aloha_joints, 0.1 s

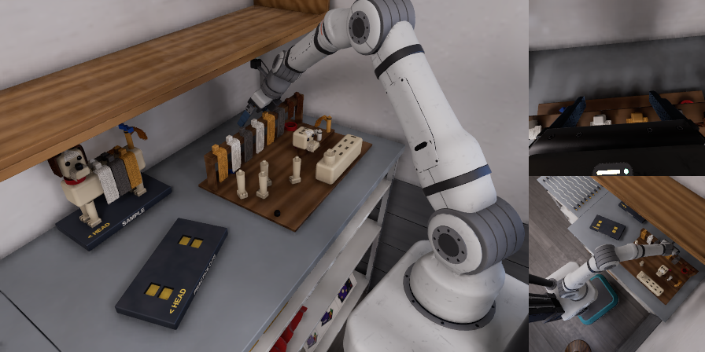R joints 17 42 84 34 27 -54, 777 -163 139, 57 9 -82, 16 -99 0, 110. Torso joints 484. Base. Camera -21 564 699, 58 -56 -60, -71 -71 -2
[0.301, 0.730, 1.460, 0.602, 0.464, -0.943, 1.00, 0.484, 0.000, 0.000, 0.000]

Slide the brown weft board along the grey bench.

[0.301, 0.737, 1.471, 0.625, 0.448, -0.969, 1.00, 0.484, 0.000, 0.000, 0.000]
